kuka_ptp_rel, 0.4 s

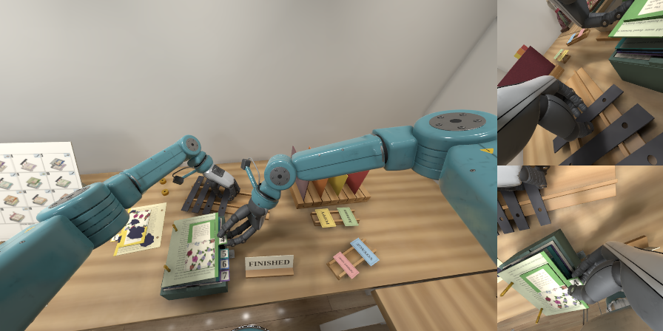R joints 97 29 -111 108 111 -46 139, 364 24 108, -33 88 -34, -2 -37 -93, 13, tips 15 33 124, 21 61 126, 4 61 126. L joints 74 6 -72 39 102 -74 -85, 548 23 28, -1 -3 -100, 30 95 -3, 21, tips 15 -28 124, 21 -64 125, 4 -63 125. Torso joints 292. Base. Head -7 44. Camera 156 -10 551, 72 -9 -69, -13 -99 0

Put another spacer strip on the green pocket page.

R: PTP_REL {A1 0.59, A2 4.54, A3 1.17, A4 0.42, A5 2.09, A6 -3.15, A7 -4.08}
R: GRIP(13.1)
L: PTP_REL {A1 1.89, A2 2.68, A3 -0.55, A4 5.98, A5 0.82, A6 -0.78, A7 4.42}
L: GRIP(5.7)
